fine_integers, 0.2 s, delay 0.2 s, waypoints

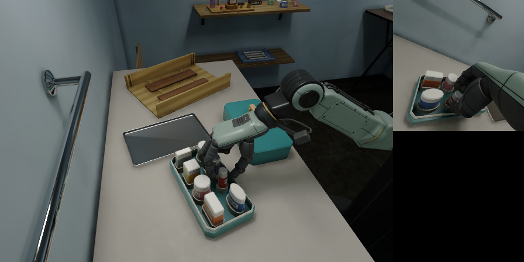R 608 -22 76, 15 14 -98, 97 -21 12, 36, tips 20 28 148, 31 84 150, 8 84 149, -13 49 80. Base. Camera 739 336 553, -13 -73 -67, -99 17 0
60756,-2161,7557,-24156,-19606,-3291,3643,1980,2844,14836,3076,8420,14990,818,8374,14940,-1331,4861,7974,0,0,0

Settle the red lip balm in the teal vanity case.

60757,-2157,7547,-24306,-19437,-3192,2420,1992,3390,14835,3076,7570,14993,816,7674,14941,-1330,4861,7985,15,0,0
